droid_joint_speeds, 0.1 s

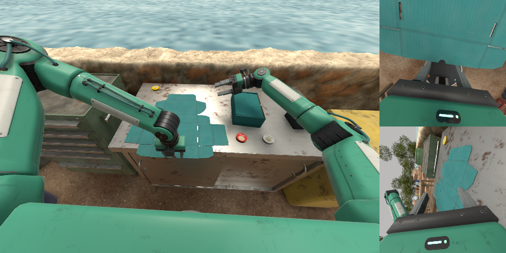R joints 70 34 -65 65 134 -66 -7, 745 -122 1048, 4 93 -36, 37 -35 -86, 77. L joints 107 28 -119 131 83 -65 102, 402 88 938, 7 0 -100, 1 -100 0, 60. Torso joints 649. Base. Head 3 49. Camera 134 4 1437, 65 3 -75, 5 -100 0

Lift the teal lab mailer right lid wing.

[-0.06, -0.35, 0.36, -0.71, 0.39, -0.50, -0.53, 0.27, 0.00, 0.00, 0.00, 0.00, 0.00, 0.00, 0.00, 0.46, 0.000, 0.000, 0.000, 0.00, 0.00, 0.00]
